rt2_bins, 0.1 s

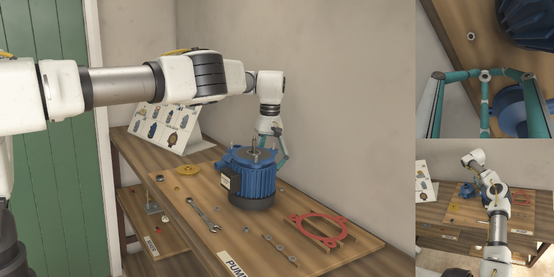R 740 41 23, 0 0 -100, -69 73 0, 20, tips 0 -15 199, 14 8 199, -16 9 199. Camera 176 -742 460, 40 86 -31, 91 -42 1

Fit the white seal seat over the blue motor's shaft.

0 127 128 128 128 128 128 247 128 128 128 128 128 128 128 128 128
